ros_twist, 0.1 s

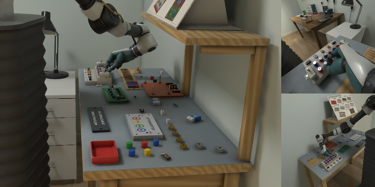R 384 -343 56, -51 49 -71, 70 72 0, 2, tips 15 35 125, 16 58 126, 7 45 63, -10 42 56, -22 42 51. Base. Camera -1236 -644 474, 95 9 -31, 10 -99 4

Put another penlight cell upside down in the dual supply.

twist: {linear: {x: 0.000, y: 0.000, z: 0.000}, angular: {x: 0.00, y: 0.00, z: 0.00}}
gripper: {position: 0.000}
thumb: {thumb_x: -0.009, thumb_y: -0.085, thumb_z: 0.021}
index: {index_x: -0.014, index_y: 0.087, index_z: 0.031}
middle: {middle_x: 0.000, middle_y: 0.000, middle_z: 0.000}
ring: {ring_x: 0.000, ring_y: 0.000, ring_z: 0.000}
little: {little_x: 0.000, little_y: 0.000, little_z: 0.000}
cmd_vel: {linear: {x: 0.000, y: 0.000}, angular: {z: 0.00}}
